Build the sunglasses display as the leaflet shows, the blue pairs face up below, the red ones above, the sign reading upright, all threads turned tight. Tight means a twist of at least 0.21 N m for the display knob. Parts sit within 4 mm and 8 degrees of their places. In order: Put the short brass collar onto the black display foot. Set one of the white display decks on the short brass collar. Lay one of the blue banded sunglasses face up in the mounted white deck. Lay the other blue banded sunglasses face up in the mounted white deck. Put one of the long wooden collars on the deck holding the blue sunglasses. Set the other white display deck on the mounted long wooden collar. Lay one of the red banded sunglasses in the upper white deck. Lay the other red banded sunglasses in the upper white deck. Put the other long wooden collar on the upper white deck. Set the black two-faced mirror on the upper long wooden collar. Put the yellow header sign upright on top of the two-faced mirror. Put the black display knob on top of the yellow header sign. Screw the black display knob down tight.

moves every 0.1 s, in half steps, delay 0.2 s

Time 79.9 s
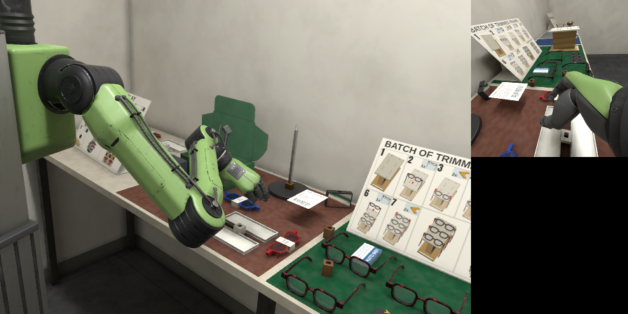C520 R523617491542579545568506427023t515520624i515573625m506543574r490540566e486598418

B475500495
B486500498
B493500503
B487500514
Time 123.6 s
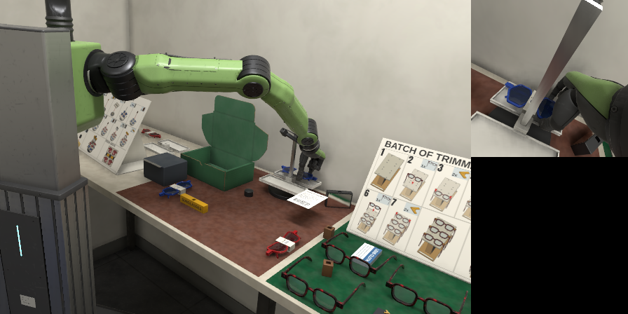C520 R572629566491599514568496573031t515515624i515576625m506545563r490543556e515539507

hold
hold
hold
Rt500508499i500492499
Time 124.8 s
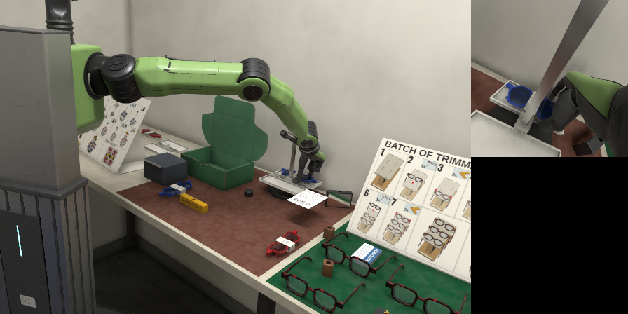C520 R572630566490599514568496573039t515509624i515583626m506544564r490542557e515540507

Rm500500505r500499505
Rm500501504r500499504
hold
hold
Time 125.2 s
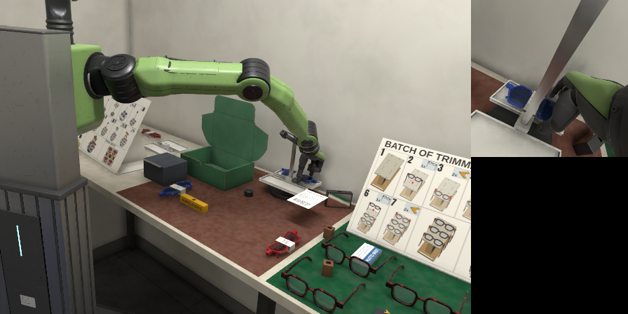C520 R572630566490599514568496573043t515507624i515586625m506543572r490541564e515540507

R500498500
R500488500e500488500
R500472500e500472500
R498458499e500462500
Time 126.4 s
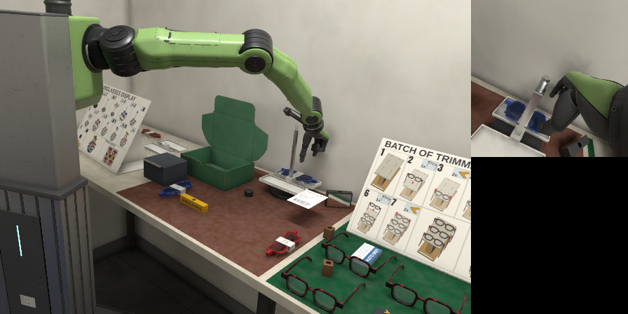C520 R573610567490598514568496574043t515507624i515586625m506544574r490540566e515522507

R496476498e500468500
hold
hold
hold
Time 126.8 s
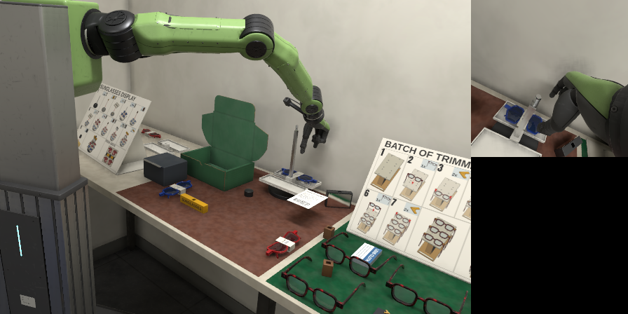C520 R572603566491599514568496573043t515507624i515586625m506544574r490540566e515513507

hold
hold
R503496499509510500500
R509500495519522498500
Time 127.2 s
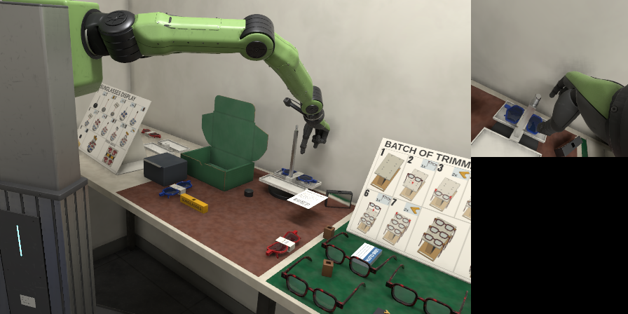C520 R572603566490599514568496573043t515507624i515586625m506544574r490540566e515513507

R512518483518530490500
R508534473513532482500
R500542467503530475500
R488544464493526473500
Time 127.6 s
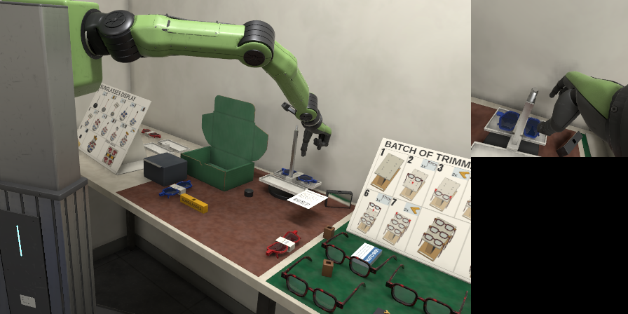C520 R575607564502596526581483557043t515507624i515586625m506544574r490540566e514519497

R476542461484520473500
R466538458477516474500
R456530458470512473500
R444524459465508475500
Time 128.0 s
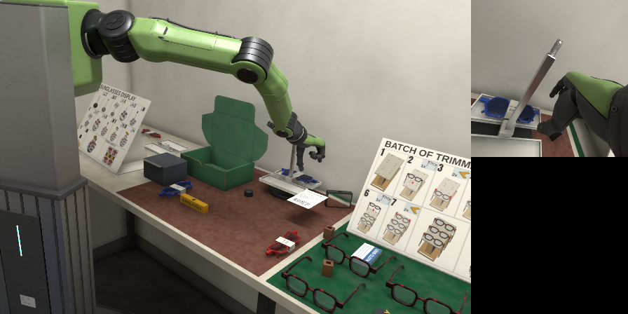C520 R572615556522596517584472546043t515507624i515586625m506544574r490540566e512526490

R429514463459502479500
R416504466454494481500
R411492479452482485500
R408486495454472490500
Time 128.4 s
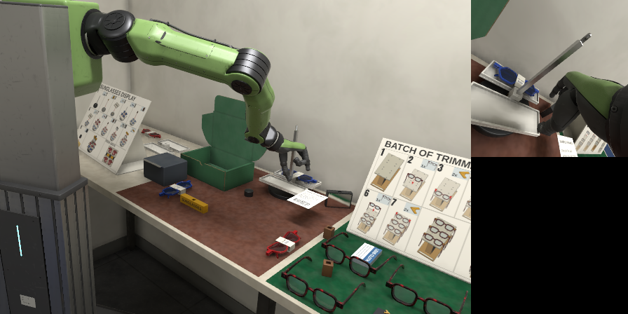C520 R557619546541590486580472554043t515507624i515586625m506544574r490540566e510532485

R410486509458464496500
R415488518467460500500
R428492522476462504500e505486513
R442498522482470505500e495512487
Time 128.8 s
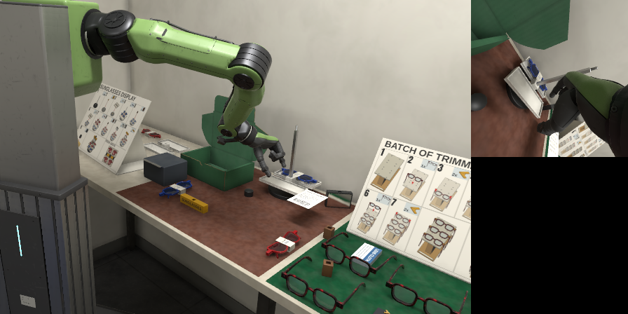C520 R540616546551581472564486575043t515507624i515586625m506544574r490540566e511530486

R467500514491482505500e494518484
R489502504e496506494
hold
hold
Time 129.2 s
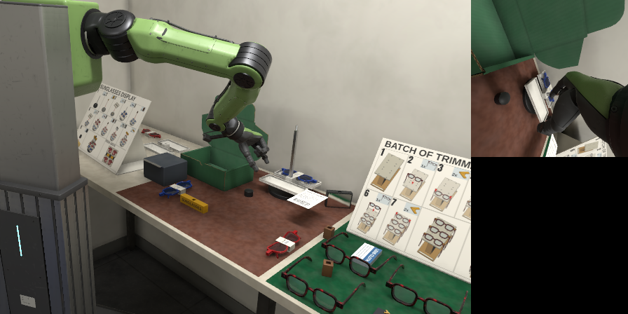C520 R530615549554580473549497587043t515507624i515586625m506544574r490540566e511529487

B500500501
B500500509
B500500520
B500500524
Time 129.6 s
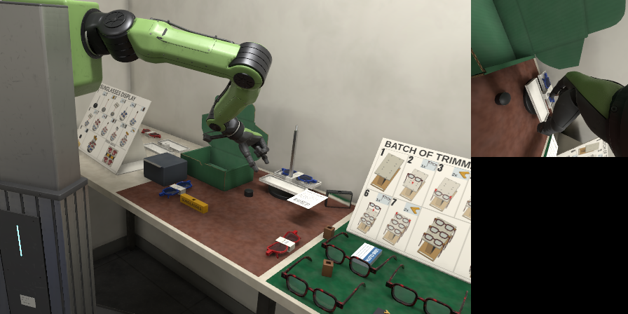C520 R530615551554580473548497587043t515507624i515586625m506544574r490540566e511529488

B500500516
B496500510
R499498497 B488500514
B478500527
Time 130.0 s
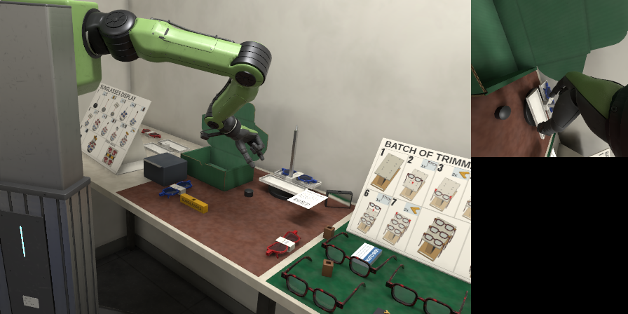C520 R527615558555580476544497590043t515507624i515586625m506544574r490540566e512529494

R496498498 B468499540
R497498501 B460498552
B453497560
R500498500 B447497566
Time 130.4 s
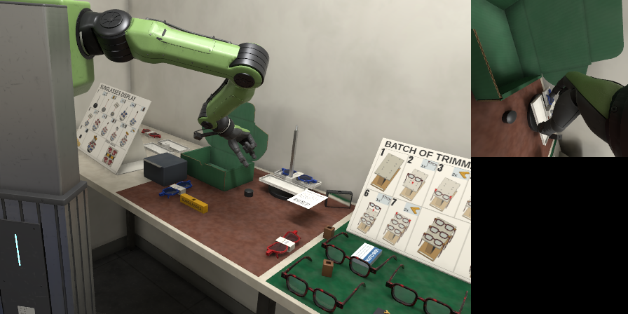C520 R519615561557580481535497594043t515507624i515586625m506544574r490540566e511530494

B443497570
B441496574
B440496576
B441496573
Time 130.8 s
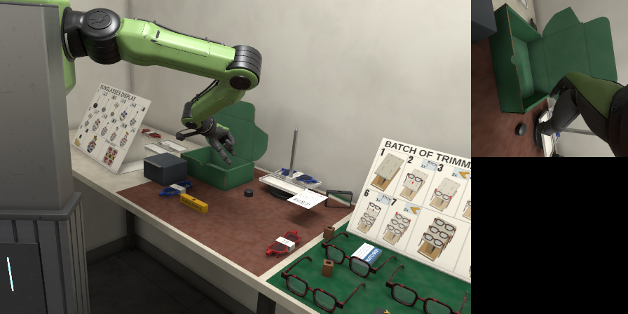C520 R502615563560580494515496599043t515507624i515586625m506544574r490540566e507532495

B444496570
B448497565
B455497556
R499500503500500500500 B462498547
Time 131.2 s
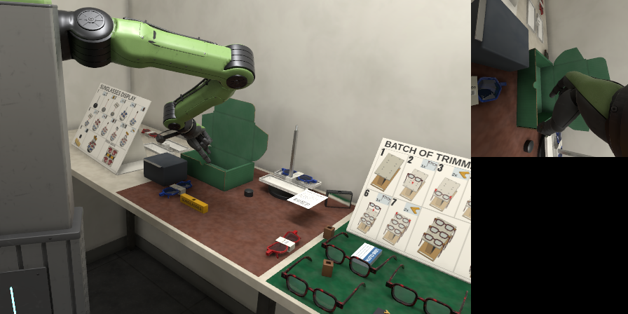C520 R481615562560580509490496599043t515507624i515586625m506544574r490540566e502531498

R499502503 B471498536
R501502502 B480499524
B490499511
R501502502e496484515
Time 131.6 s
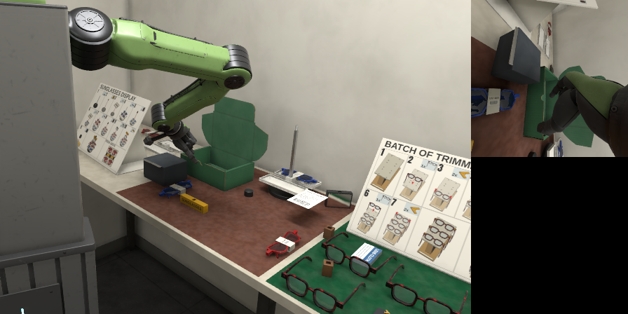C520 R471615560558580516479496598043t515507624i515586625m506544574r490540566e500531499

Re497488512
hold
hold
hold
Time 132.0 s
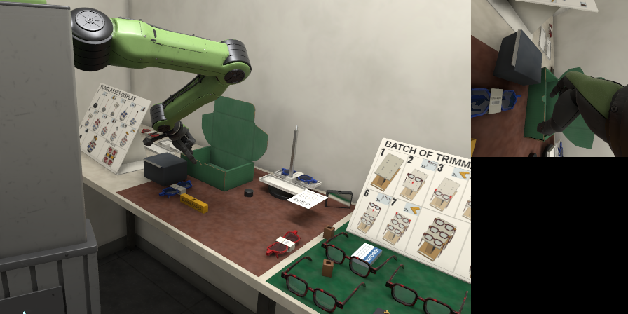C520 R472615560558580516478497598043t515507624i515586625m506544574r490540566e500529501

R481496478494490496500t500498500i500503500e494484516 B500500500
R462498458485478491500e493480518
R461510450479468487500e495488513
R472528447474462485500e501502497
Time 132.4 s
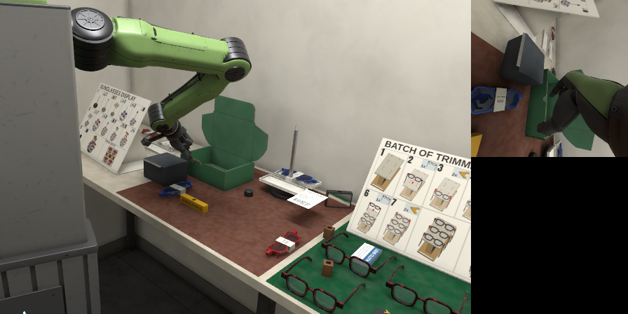C520 R468615555559579516471502596045t515506624i515588625m506544574r490540566e499526503

R485542454471458489500e509516481
R496550467474458491500e509516476
R504546485480462494500e507512482
R507538501486470497500
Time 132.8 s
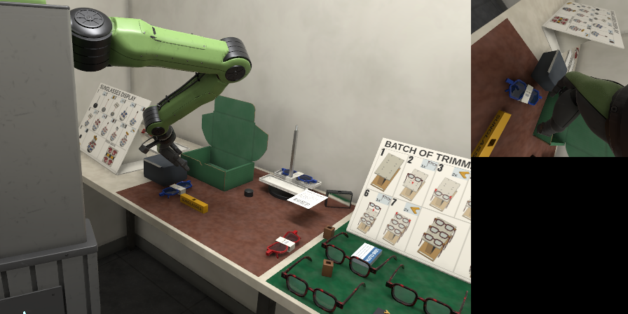C520 R464621547561577519447521582046t515505624i515589625m506544574r490540566e500528501

R505522507493482499500
hold
hold
hold
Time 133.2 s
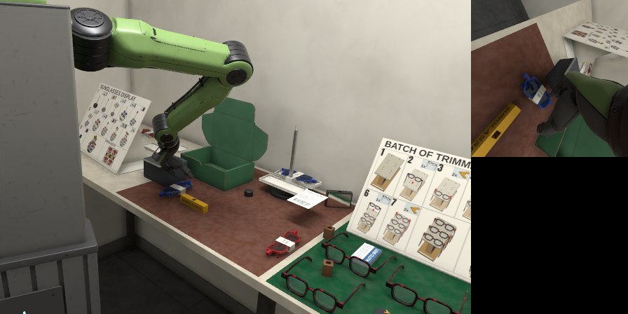C520 R465628547559577524433530569046t515505624i515589625m506544574r490540566e501530498

R488506498497498508500
R477514497495494518500
R472522495493492525500
R472526495493492529500
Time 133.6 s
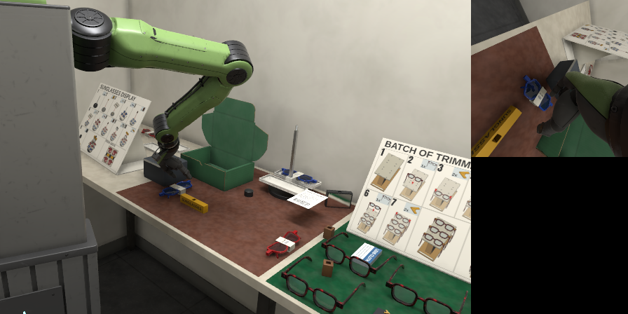C520 R463629546556580524431528567046t515505624i515589625m506544574r490540566e501530498

R477526497492492532500
R484526498492492532500
R491528500496492530500
R496528502503492527500
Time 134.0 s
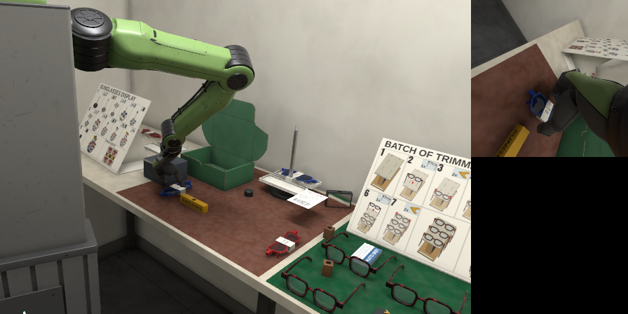C520 R457635545535591522423515562046t515505624i515589625m506544574r490540566e502532495

R498524501509494516500
R499518498511498506500
R497510499
R498504501
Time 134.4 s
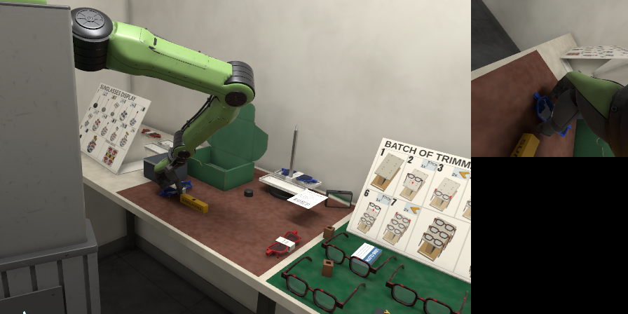C520 R456640546520595526418501558046t515505624i515589625m506544574r490540566e503540486

hold
hold
Rt500504500i500496500
Rt500505500
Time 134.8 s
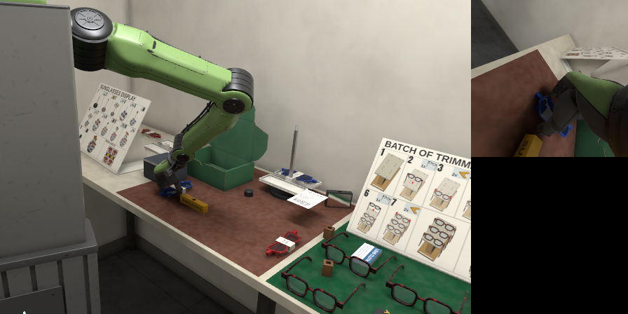C520 R456641546519594528418500558046t515505624i515589625m506544574r490540566e503544482

Ri500496500
Rt500504500i500495500
Rt500504500i500495500
Rt500504500i500495500
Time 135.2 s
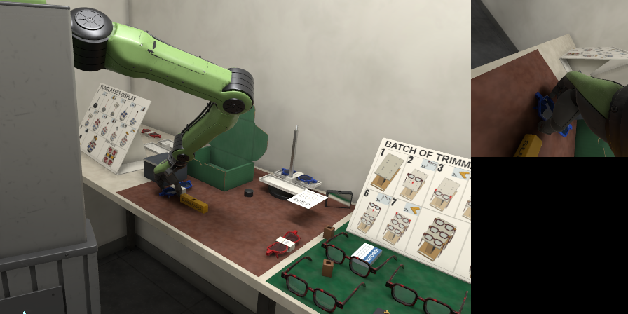C520 R456641546519594527418500558039t515510624i515584625m506544574r490540566e503544482

Rt500503500i500495500
Rt500503500i500495500
Rt500504500i500495500
Rt500503500i500497500
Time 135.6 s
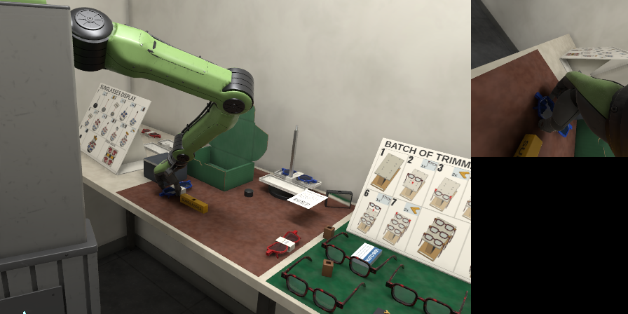C520 R456641546519594527418500558032t515514625i515577626m506544574r490540566e503544482

Rt501508499i501492499m500500498r500500498
Rt501513498i502488498m500500497r500500497
Ri502488498m500500497
Rt501514498i502486497m500500497r500500497
Ri501486498m500500497r500500497
Rm500500497
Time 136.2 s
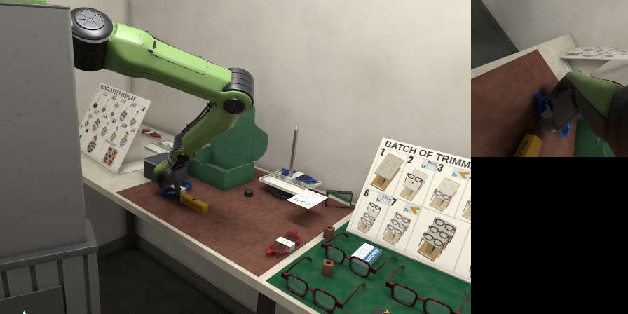C520 R456641546519594527418500558030t515515624i516577625m506544571r490540563e503544482

Rm500500497r500500497
R497498499499500498500
R491486489494500492500m500500497r500501497
R483470477487500484500
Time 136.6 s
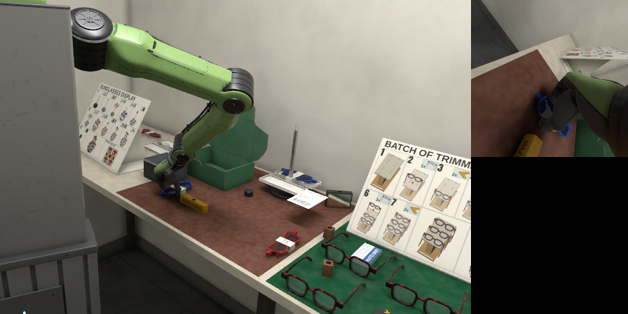C520 R456641546519594527419500558030t515515624i515576625m506544567r490540559e503544482

R473460464482504479500m500500497
R466454456483508477500m500501498r500501499
R468448462491512475500
R476444475500516476500
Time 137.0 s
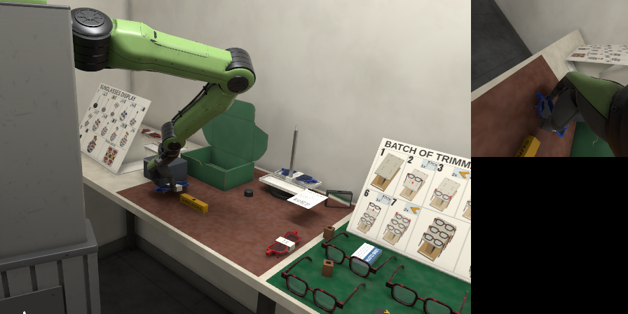C520 R452634539531593518421515559030t515515624i515576625m506544564r490541557e502533493

R491440508514526481500r499501499
R505440546525534487500
R521446574533536495500
R537454591534536498500
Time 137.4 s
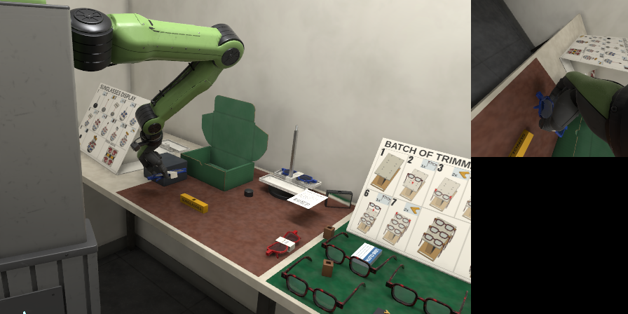C520 R449620539549586516437522575031t515515624i515576625m506545563r489543556e492518515

R554464594533536501500
R564474592530534504500
R575488583525532507500
R581502572519530505500e531558441
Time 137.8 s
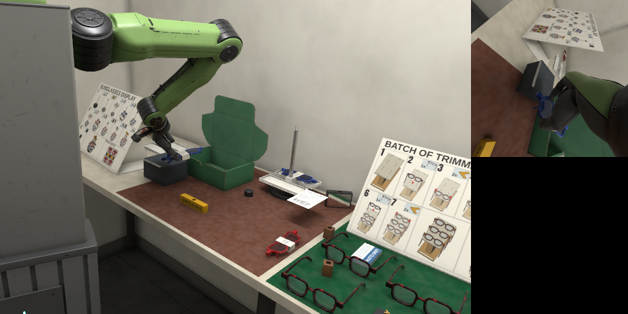C520 R458613557553582522457503590031t515515624i515576625m506545563r489543555e493518513

R574514551512524503500e520556452
R559520531506516504500e514546461
R531514517e507528477
Re502512490
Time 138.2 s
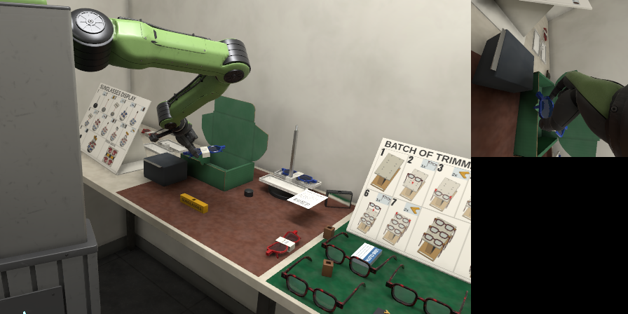C520 R476615571554581520478491597031t515515624i515576625m506545563r489543555e500531500

R498498501
Re500500500
Re502506495
Re501508493
